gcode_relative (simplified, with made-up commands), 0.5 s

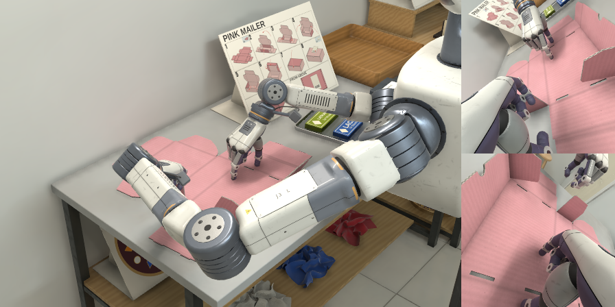R 545 -32 16, 2 0 -100, 18 98 1, 51, tips 11 1 124, 13 91 125, 6 44 73, -10 41 65, -21 39 59. L 573 230 65, 4 -14 -99, -22 96 -15, 29, tips 16 -17 107, 16 -77 108, 6 -44 75, -10 -40 66, -21 -39 60. Base. Camera -240 1121 967, 49 -68 -54, -81 -59 0

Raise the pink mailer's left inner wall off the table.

T2 G91 G1 X-47.8 Y65.0 Z-32.6 A-0.1 B0.1 C-2.1 S28.9
